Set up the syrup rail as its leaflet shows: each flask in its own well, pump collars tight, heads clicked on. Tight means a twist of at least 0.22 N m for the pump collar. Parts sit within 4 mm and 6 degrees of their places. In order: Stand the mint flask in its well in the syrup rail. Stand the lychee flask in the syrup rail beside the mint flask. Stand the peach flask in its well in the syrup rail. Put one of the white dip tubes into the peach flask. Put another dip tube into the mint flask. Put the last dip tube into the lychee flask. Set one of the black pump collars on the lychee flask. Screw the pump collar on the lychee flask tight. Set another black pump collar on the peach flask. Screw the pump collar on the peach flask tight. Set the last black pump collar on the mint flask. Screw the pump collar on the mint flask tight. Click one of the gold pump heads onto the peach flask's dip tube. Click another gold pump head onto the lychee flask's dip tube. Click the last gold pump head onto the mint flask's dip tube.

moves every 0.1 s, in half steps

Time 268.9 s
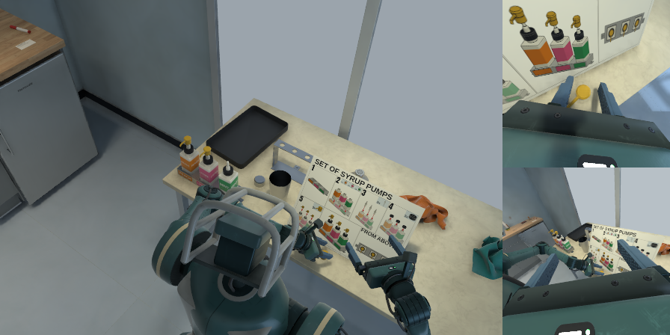C548 R581747405479523595598503521110e613801325 L576846459573567517523500403047e468800480

L498540501e501514493
L498534501
L500526500
L499516498
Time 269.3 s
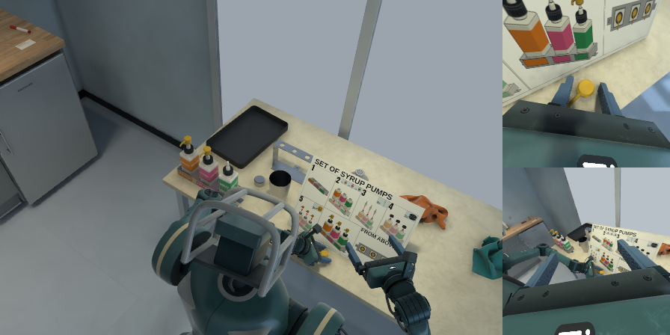C548 R581747405479523595598503521110e613801325 L576853458573567517523500403047e468803479

hold
L499500503501500502500
L501500502501500502473
hold
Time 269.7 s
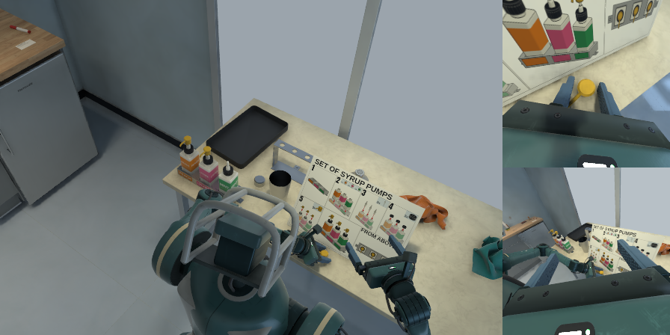C548 R581747405479523595598503521110e613801325 L576853459572567517523500403039e468803479

hold
hold
hold
hold
L500498500500500500491
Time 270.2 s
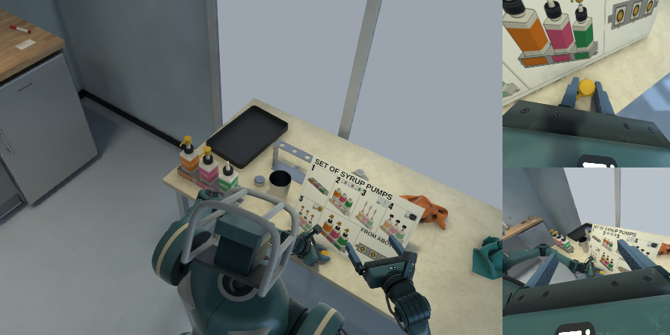C548 R581747405479523595598503521110e613801325 L576853459572567517523500403028e468803479

hold
hold
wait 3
L495478504500496500500
L490456511500490500500
